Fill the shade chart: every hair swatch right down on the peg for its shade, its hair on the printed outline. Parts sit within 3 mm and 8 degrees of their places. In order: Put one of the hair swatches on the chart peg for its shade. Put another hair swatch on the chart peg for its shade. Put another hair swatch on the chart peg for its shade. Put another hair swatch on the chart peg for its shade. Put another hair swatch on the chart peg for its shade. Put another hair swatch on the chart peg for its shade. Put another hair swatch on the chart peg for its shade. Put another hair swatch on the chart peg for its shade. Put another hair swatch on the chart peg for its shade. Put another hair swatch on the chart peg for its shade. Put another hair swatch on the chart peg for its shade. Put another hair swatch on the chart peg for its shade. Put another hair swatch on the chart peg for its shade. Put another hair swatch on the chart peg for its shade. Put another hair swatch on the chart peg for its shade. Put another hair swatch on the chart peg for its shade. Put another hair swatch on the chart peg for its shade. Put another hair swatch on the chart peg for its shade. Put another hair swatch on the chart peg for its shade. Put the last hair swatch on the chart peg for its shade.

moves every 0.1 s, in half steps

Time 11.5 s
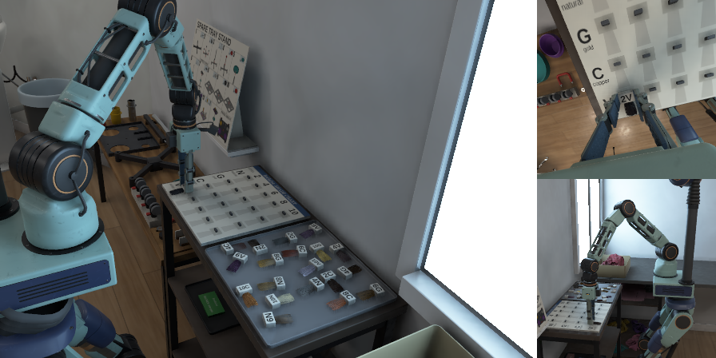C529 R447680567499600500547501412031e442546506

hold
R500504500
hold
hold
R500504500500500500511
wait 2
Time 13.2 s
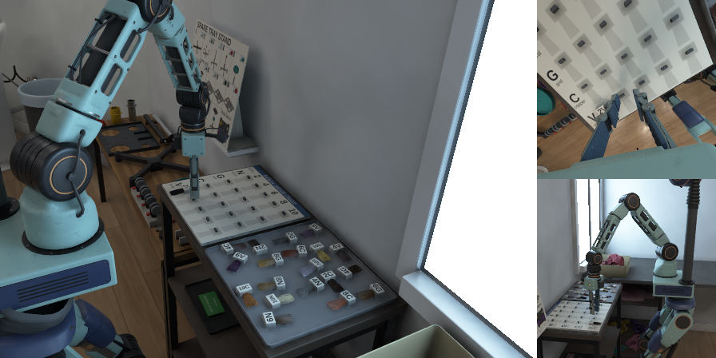C529 R457675548500600501508501400031e442536494

R552500391497568501500
R551502393497566501500
R552502396498566499500
R553500394500566500500e503484464
R554502392499566502500e507488465
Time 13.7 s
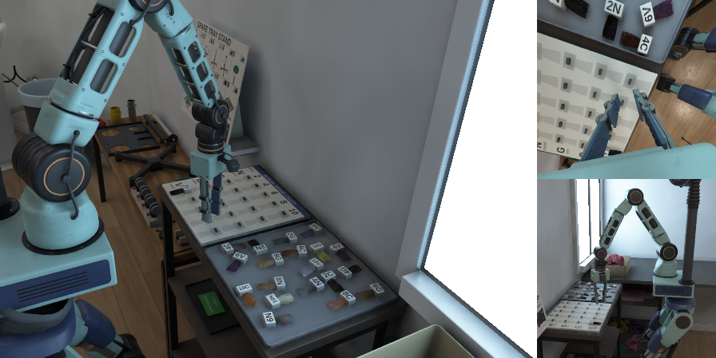C529 R472675520500600501447501415031e444530482

R550506399497562501500e513494468
R543508414498554499500e516498474
R533508434498542499500
R522510457497528501500
R512510477498514499500
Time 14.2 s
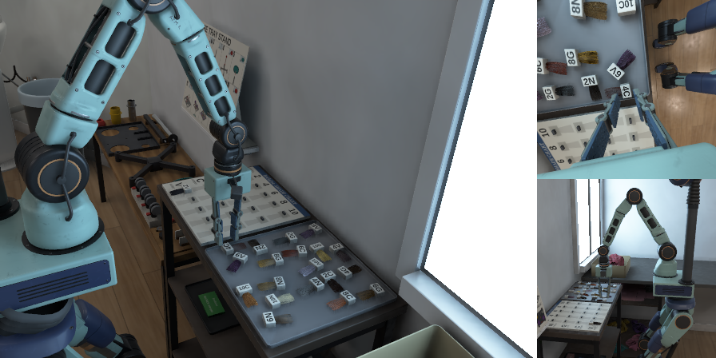C529 R483677499500600500415500447031e448530475

hold
hold
hold
hold
hold
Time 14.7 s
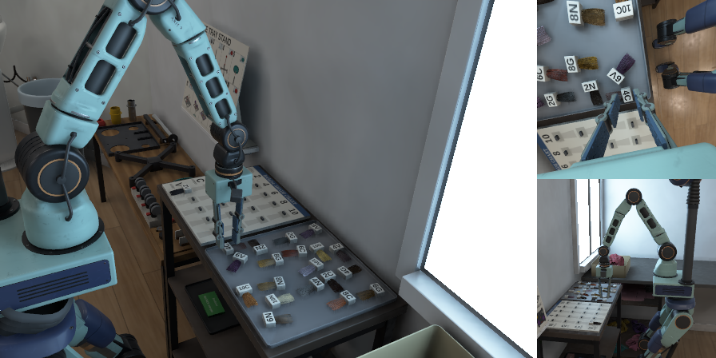C529 R484677498500600500414500449031e448530475

R499506502
R498514503
R500520504
R501518503
R499510502
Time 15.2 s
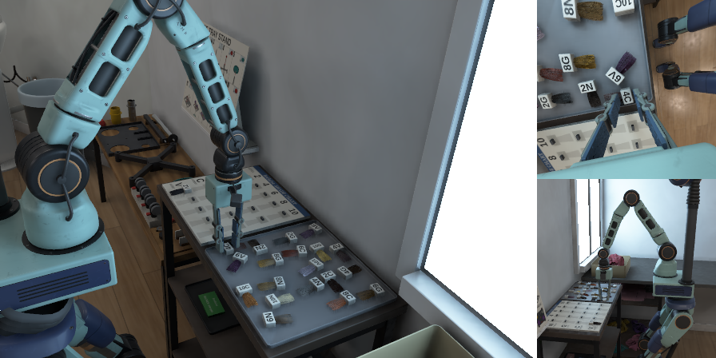C529 R484681498500600500414500449031e451532477

hold
R500500500
R500500500499502502469
hold
R500500500500500500500
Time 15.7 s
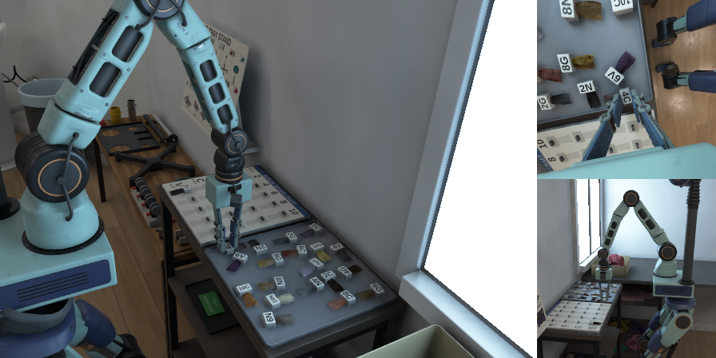C529 R484681499500600500414500449021e451532478

hold
hold
hold
R500482500
R500464500500502500500
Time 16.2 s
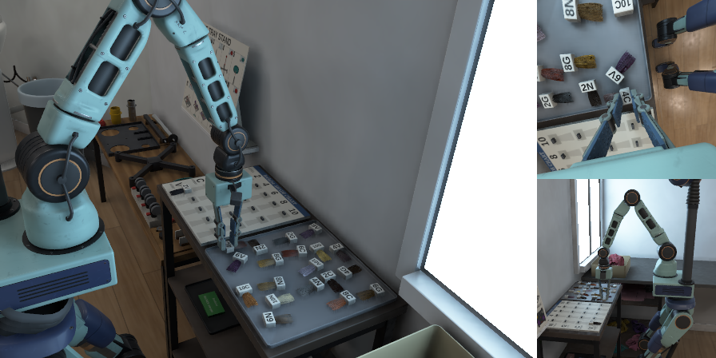C529 R484679499500600500414500449020e450531477

R498462508500512500500
R496470518500526500500
R495480532500544500500
R492486544500562500500
R488494554499576502500
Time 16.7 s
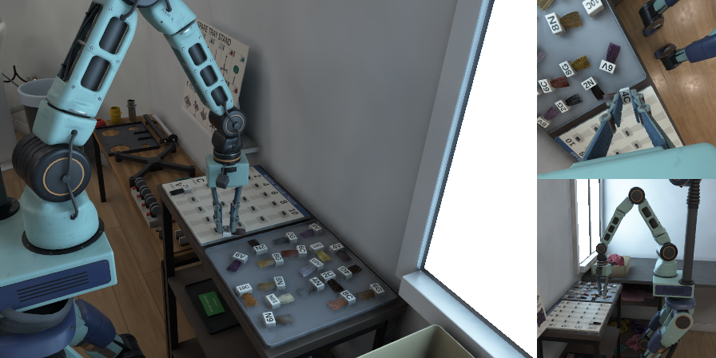C529 R482672506500600500401500487020e442528479

R488498563500586500500
R486502564500590500500
R486500564500590500500e468516556
R486500564500590500500
R486500564500590500500
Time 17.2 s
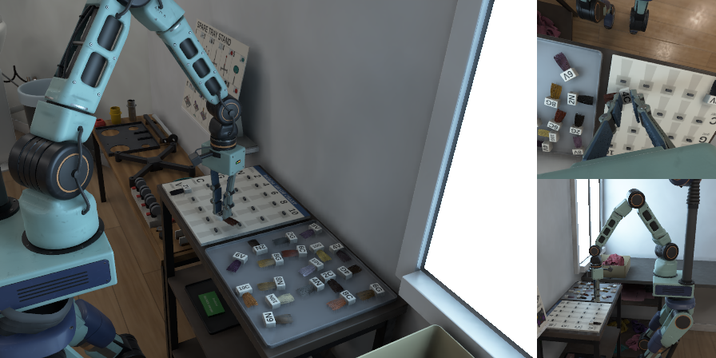C529 R478672524500600500424500565020e434532493

R486500564500592500500
R488500563500592500500
R486500564501592498500
R486502562501590498500e458528549
R486502562500592500500
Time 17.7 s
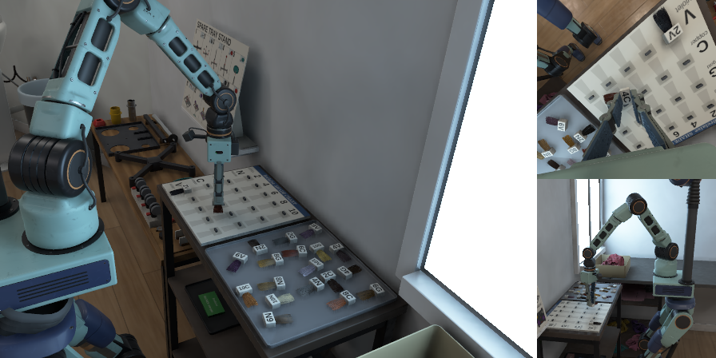C529 R474672541500600500500500600020e424538506

R486500564500592500500
R488502563500590500500
R488504563500592500500
R488506558500584500500
R490508548500570500500
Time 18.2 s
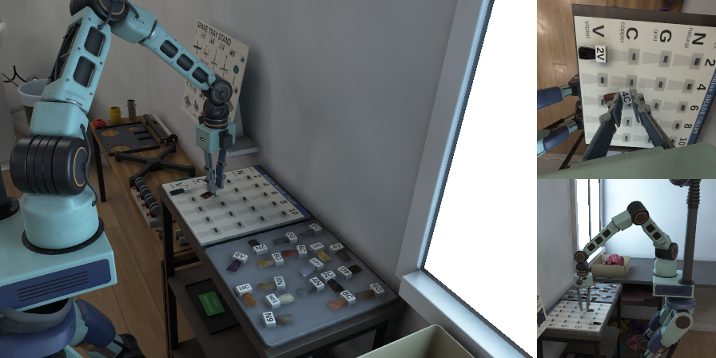C529 R470673557500600500572500569020e414548517

R491508537500554500500
R495508527500538500500
R498508515501522498500
R500508507501512498500
R500504504
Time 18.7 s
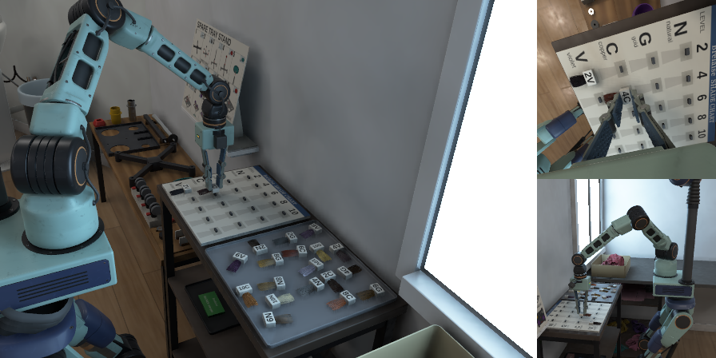C529 R469675562500600500588500547020e411554521

R499502502500502500500
Re495506504
hold
hold
hold
R504506498
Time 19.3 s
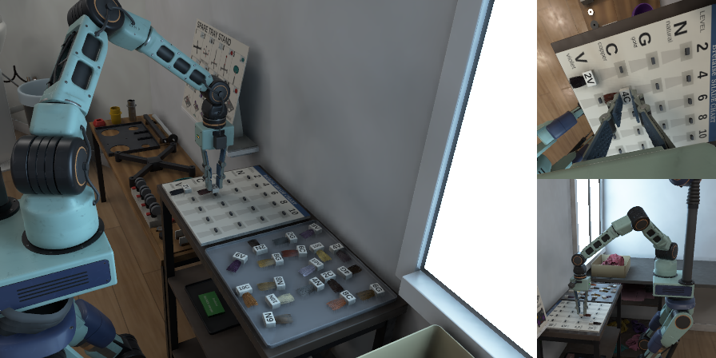C529 R469675563500600500588500547020e410554522

R508512495500502500500
R507516497
R503514499
R500512500
R500510500
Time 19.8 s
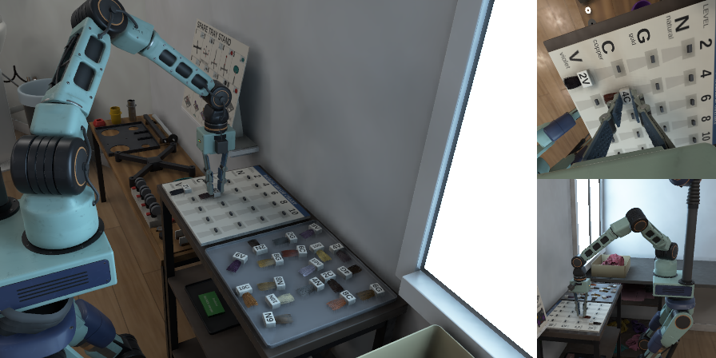C529 R470679562500600500589500546020e412556523

R500506500
hold
hold
R500504500500500500511
hold
hold
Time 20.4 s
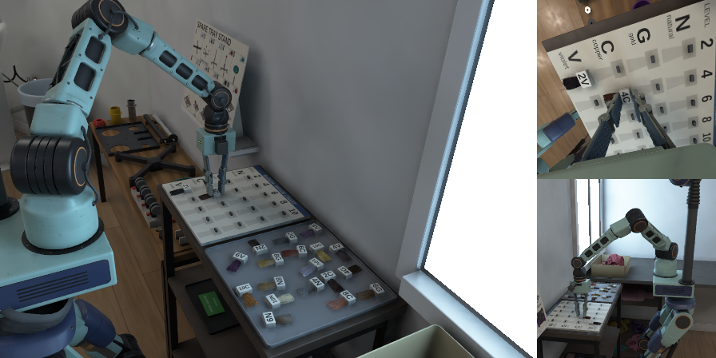C529 R470679562500600500589500546029e412557523

hold
R498492499
R498474499
R505470491500500500511
R512480477
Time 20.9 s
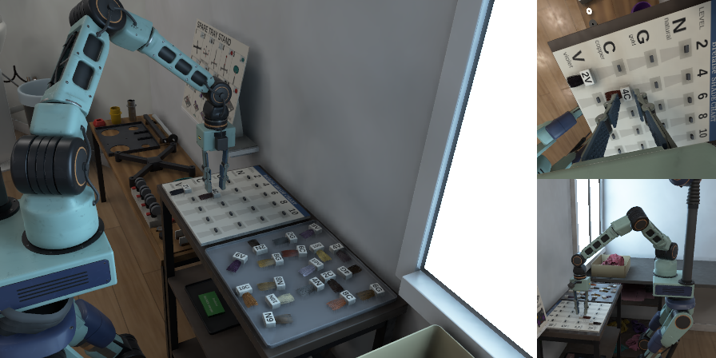C529 R470675561500600500589500546031e411554522

R524494454
R536498430
R547498412
R555500395e542476474
R558500386e548478471
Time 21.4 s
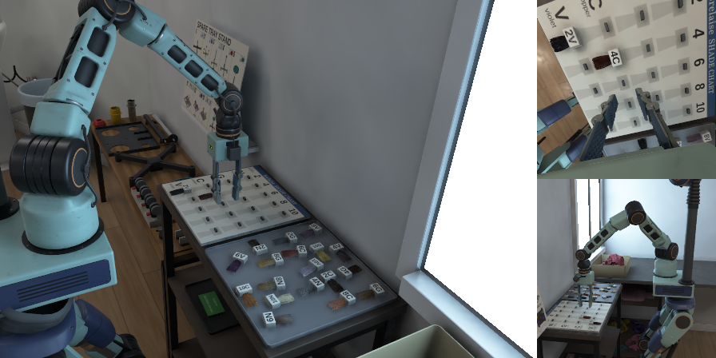C529 R482674541500600500589500546042e419548516

R558500386e554480470
R560502382500500500500e559484468
R558504386e560490467
R556506393e559496468
R548506405e554500472
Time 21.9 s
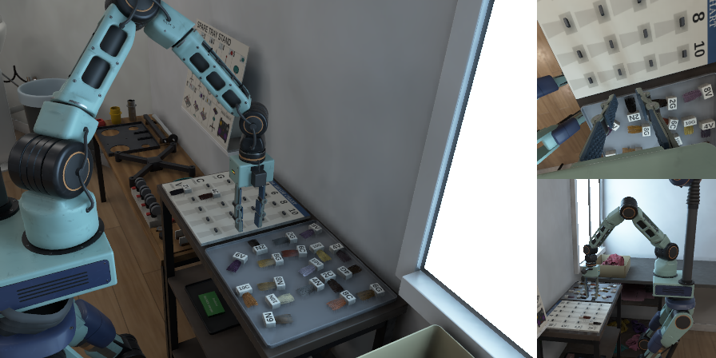C529 R498675511500600500589500546042e436544507

R537508429e542504481
R526512450
R514512473
hold
R501500498
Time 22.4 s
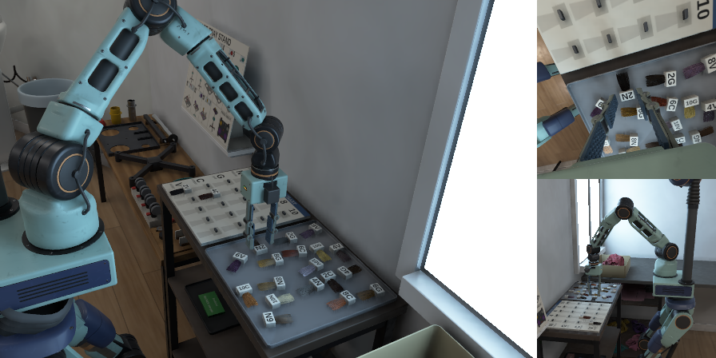C529 R504678499500600500589500546042e443545504

R500500500500500500500
hold
hold
hold
R501504498
R505510496500502500500
